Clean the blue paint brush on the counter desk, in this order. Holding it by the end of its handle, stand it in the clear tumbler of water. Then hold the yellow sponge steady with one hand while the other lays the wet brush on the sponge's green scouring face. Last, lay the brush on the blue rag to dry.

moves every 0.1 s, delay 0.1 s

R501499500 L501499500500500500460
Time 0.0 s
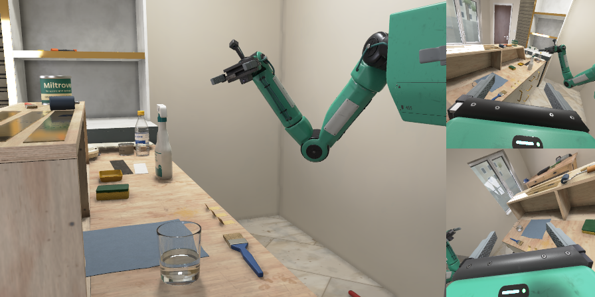C509 R505495558455517412420535548110e587559610 L587491418427511567567501574110e664568403

L497504501498501499460
L491512501496502498460
L482521502493504496460
L474530503490505494473
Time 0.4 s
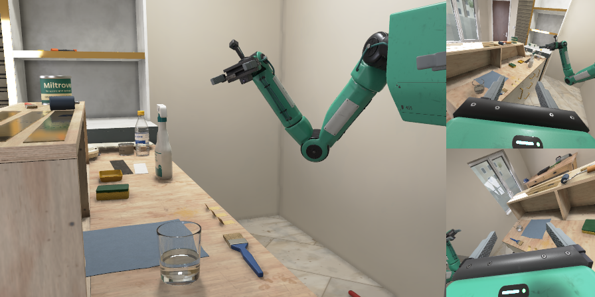C509 R505495558455517412420535548110e587559610 L584495418428515568569502572059e664568402

L470536503488506492500
L468538503487507492500e488491487
L467539503486507492500e483491487
L466540502486506492500e481490487
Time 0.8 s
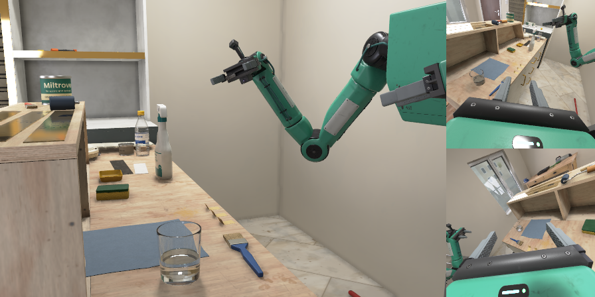C509 R505495558455517412420535548110e587558610 L570511420438535570577506564042e660565398

L466540502486506491500e480489487
L466539502486507491500e477487488
L467539502486507492500e475487490
L467539501486506492500e473488493
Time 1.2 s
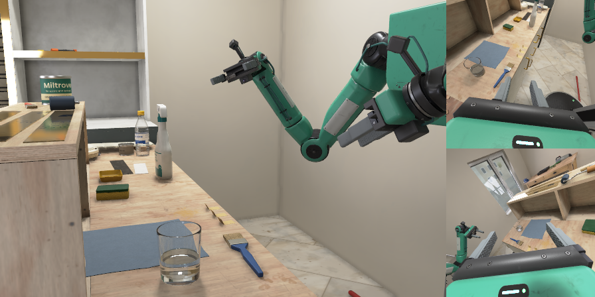C509 R505495558455517412420535548110e587558610 L555528421452557566584508554042e652560393

L467538501486506492500e470488495
L466538501486507492500e467487497
L466538501486507492500e466487500
L467538501486506492500e465486503
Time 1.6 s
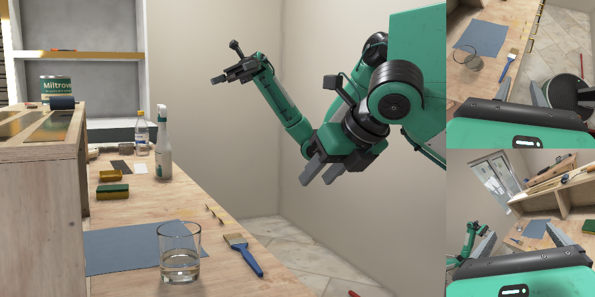C509 R505495558455517412420535548110e587559610 L540546421467575557590508543042e639555390

L467537501486506492500e464486505
L467537501486507492500e462484508
L467536501487507493500e462484511
L469534500487506493500e463483513
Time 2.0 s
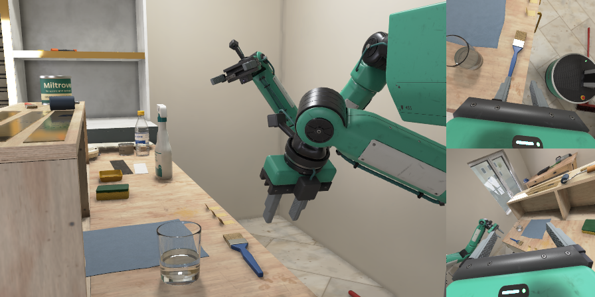C509 R505495558455517412420535548110e587559610 L525563422482589543595504532042e624549392

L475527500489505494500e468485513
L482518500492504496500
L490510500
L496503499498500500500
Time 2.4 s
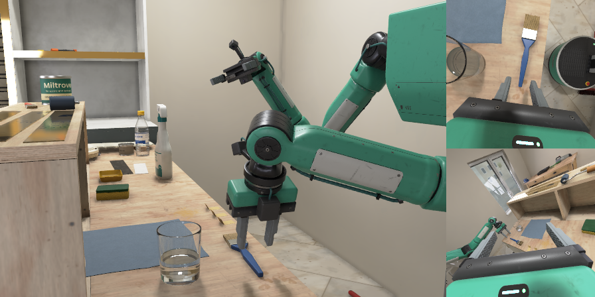C509 R505495558455517412420535548110e587559610 L515574422493595531597500525042e610542397

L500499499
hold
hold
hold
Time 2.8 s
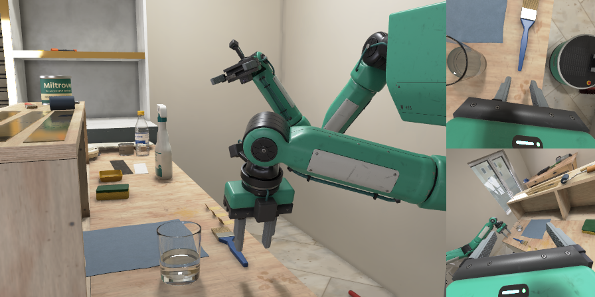C509 R505495558455517412420535548110e587559610 L514574422492595530597500525042e609542398

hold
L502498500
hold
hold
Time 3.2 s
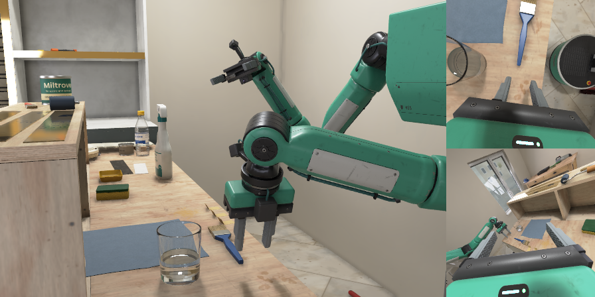C509 R505495558455517412420535548110e587559610 L514574422492595530597500525042e609542398

L501500500
L499503505498500499500
L496506511494500498500
L492511518490500498500
L490515523488499497500
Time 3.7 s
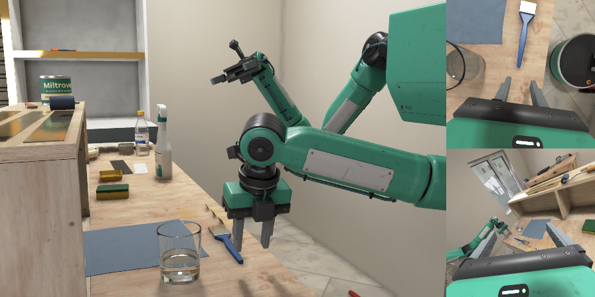C509 R505495558455517412420535548110e587559610 L513576424494596526597500525042e608541400

L491518525487499497500
L492519522488500497500
L495519513493500498500e489501520
L499515504
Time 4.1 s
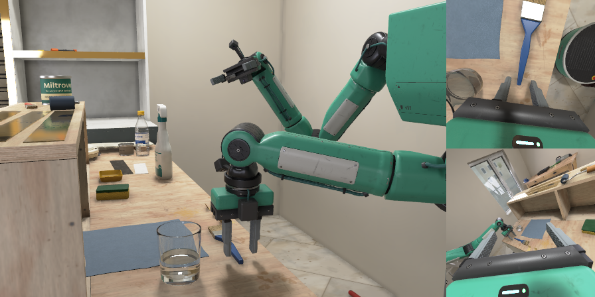C509 R505495558455517412420535548110e587559610 L509584434498600508597500526042e600540408

L501509500499500500500
hold
hold
hold
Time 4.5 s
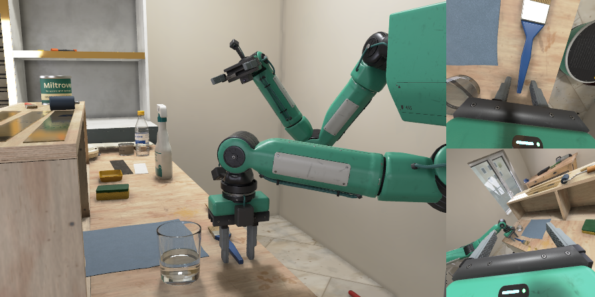C509 R505495558455517412420535548110e587559610 L508587436499600505597500526042e599541411

L502504499501500500460
L502504499501500500460
L502504499501500500466
hold
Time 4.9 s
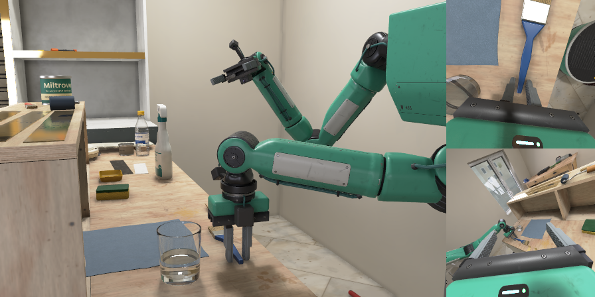C509 R505495558455517412420535548110e587559610 L508587436498600505597500526016e599541411

L502502500500500500500
L502493499
R500500499500500500490 L501481499499501500500
R495505495502502500500 L497464496494502500500e487476488
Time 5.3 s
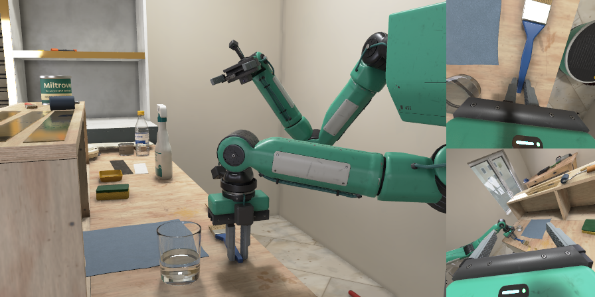C509 R505495558455517412420535548110e587559610 L508585435498600504597500526016e599540411

R487511489504505500500 L494452494489504499500e479458482
R476520482506509499500 L492446492486505499500e476453486
R467527478507512499500 L492445492485505499500e477452491
R463532478508512499500 L491446492485505500500e477449494
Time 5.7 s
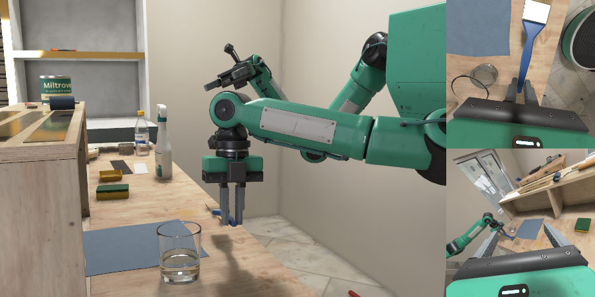C509 R496502552447524418425533558100e586559609 L505565433499599487598504519016e592526405

R462535480509513499500 L489446490484505500500e476443498
R461536483509513499500 L488450488483506499500e479445503
R460536486508513499500 L487455485483506499500e482448507
R460538489508513499500 L485462481483506500500e486459510
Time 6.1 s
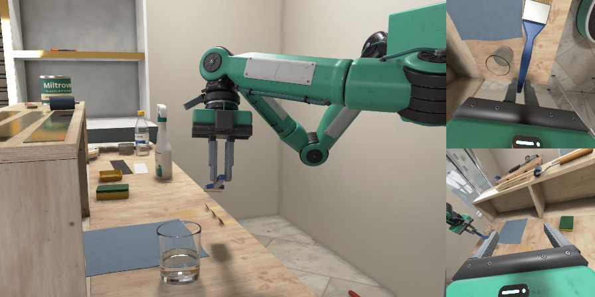C509 R479518544434534433438526574100e582560602 L499543428498593462599506510016e583503403

R460539492508513499500 L484467477482506500500
R461540496508512499500 L484474476482506499500
R461540500508512499500 L484477475482506500500
R461540504508511499500 L484480476482506500500e492480514
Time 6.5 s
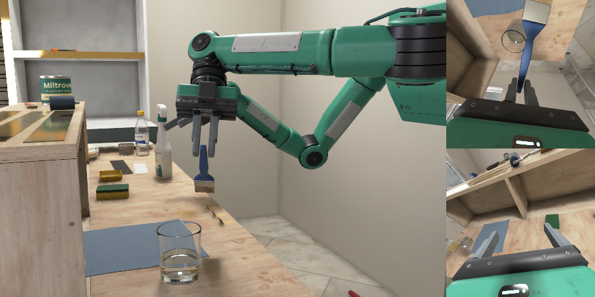C509 R461535542424542451453517587100e579561593 L492530418494579439600507499016e578488407

R462540506507511499500 L484481476482506500500e492480515
R463541508507511499500 L485482478483506500500
R463540510507510499500 L486484480483506500500
R465538511506510499500 L486487482483506500500e494494515
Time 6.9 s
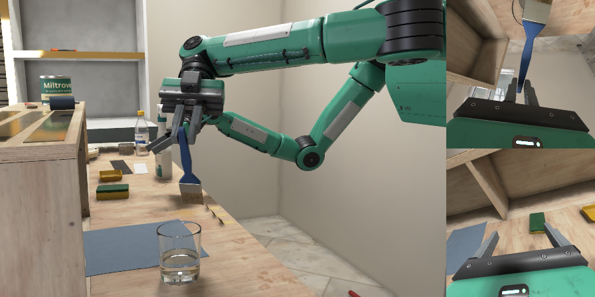C509 R443553545418548468468508594100e574561585 L484523408488560421599505489016e575480412

R468536509506509499500 L487489484484506499500e495492516
R475528507505507499500e480484503 L491491488488504499500
R483519505503505499500e479478526 L495493492492503500500
R492510506502503500500e486483522
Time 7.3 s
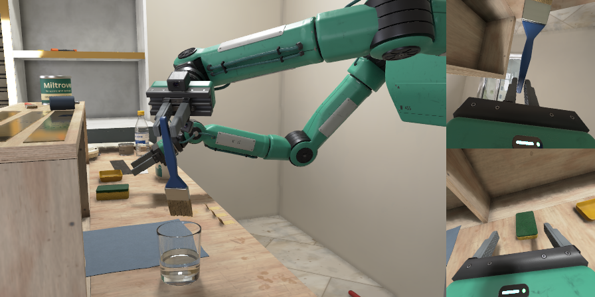C509 R430568549416551481479501598100e567556581 L478519402483543411598500481016e573477417

Re494493507 L502498499
L503499499500500500500
hold
hold
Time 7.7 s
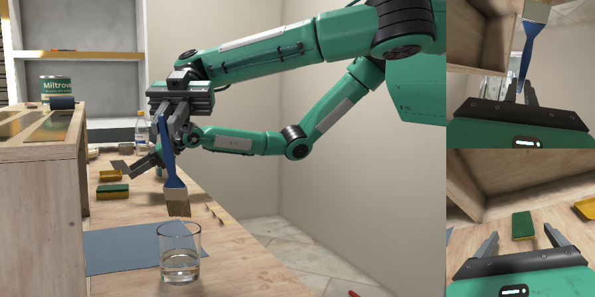C509 R429569550416551483480500598100e564552587 L478518402482541410598500480016e573477417

hold
R502497500 L502500499
hold
hold
hold
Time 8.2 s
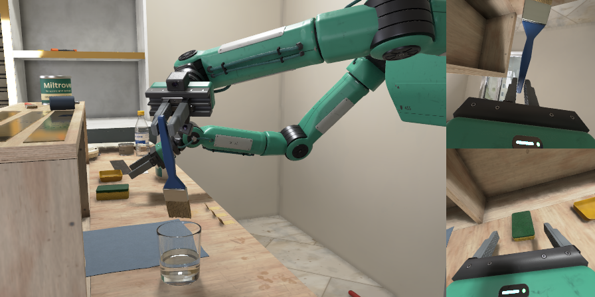C509 R429569550416551483480500598100e564552588 L478518402482541410598500480016e573477417

hold
R495506498 L503508501
R487514497500501500500 L503518502
R480524496 L502526502
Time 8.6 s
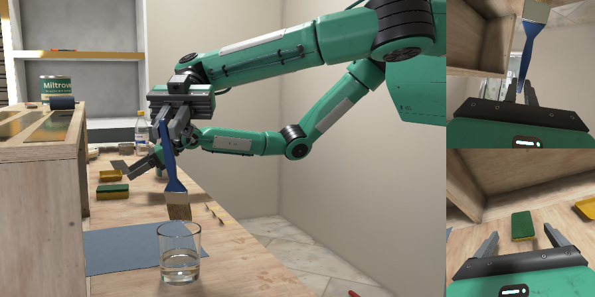C509 R427571550416552483480500598100e563552587 L478521402482541410598500480016e573478417

R477529495 L502530503
R485526497 L502533505501500500500
R495519499 L503532504
R501510500 L504526503501500500500
